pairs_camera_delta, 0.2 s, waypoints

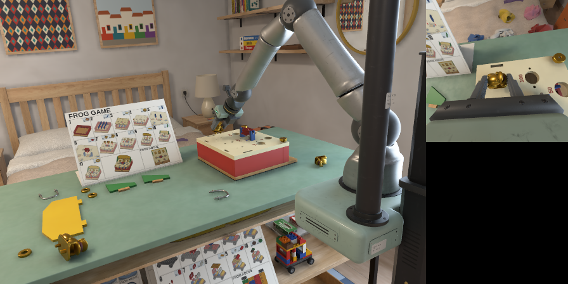R 25 -67 1386, -36 53 77, 87 -12 48, 43. Base. Camera 502, -7 -95 -29

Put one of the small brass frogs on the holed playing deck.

position x=+1 y=+6 z=+3 rotation rx=+0.2 ry=+0.1 rz=+0.2 grip=-10 | base forward=+0 left=+0 turn_left=+0.0
